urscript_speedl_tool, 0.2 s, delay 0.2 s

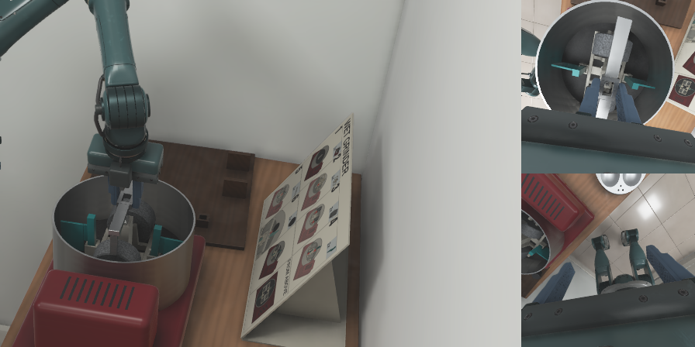R -319 738 905, -1 100 -1, -59 -1 -81, 110. L -115 882 1124, 1 98 21, 99 1 -10, 25. Base. Camera 1907, 7 58 81, 99 -12 0

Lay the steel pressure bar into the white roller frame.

speedl(in_tool([0.000, 0.000, 0.000, 0.00, 0.00, 0.00]), a=5) # right
rq_move(0) # right
speedl(in_tool([-0.006, -0.005, 0.024, 0.00, 0.00, 0.00]), a=5) # left
rq_move(216) # left
set_base([0.000, 0.000, 0.00])
